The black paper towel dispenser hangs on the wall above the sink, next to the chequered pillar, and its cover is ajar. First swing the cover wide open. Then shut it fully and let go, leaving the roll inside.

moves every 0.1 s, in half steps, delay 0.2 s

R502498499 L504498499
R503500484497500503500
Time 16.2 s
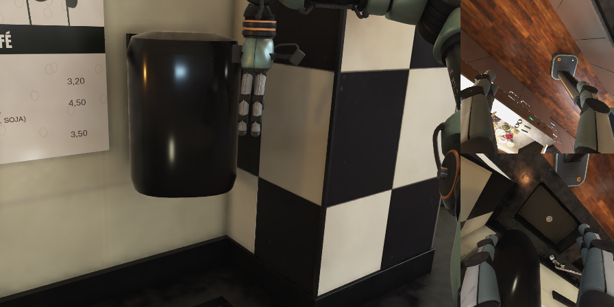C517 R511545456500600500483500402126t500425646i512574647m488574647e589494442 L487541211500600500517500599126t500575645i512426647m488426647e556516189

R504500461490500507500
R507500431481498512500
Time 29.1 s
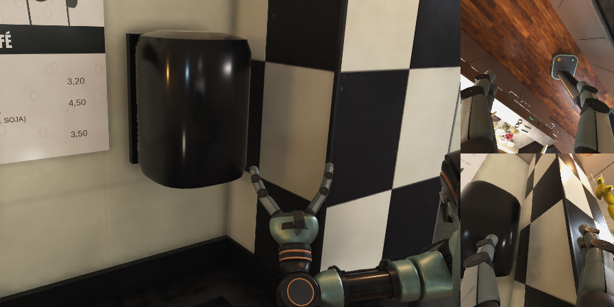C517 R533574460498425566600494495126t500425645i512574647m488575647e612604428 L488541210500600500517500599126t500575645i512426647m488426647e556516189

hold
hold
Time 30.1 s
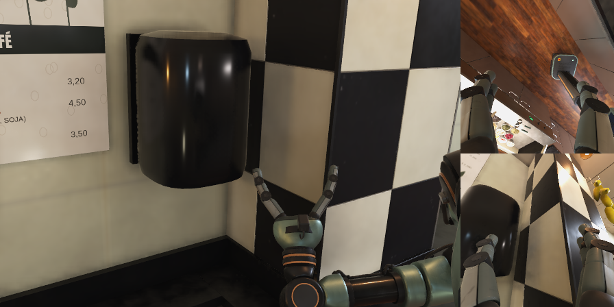C517 R533574460498424565600494496126t500425645i512574647m488575647e612604428 L487541211500600500517500599126t500575645i512426647m488426647e556516189

hold
hold
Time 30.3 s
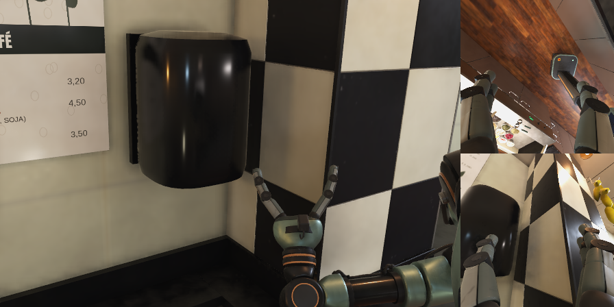C517 R533574460498424565600494496126t500425645i512574647m488575647e612604428 L487541211500600500517500599126t500575645i512426647m488426647e556516189

done
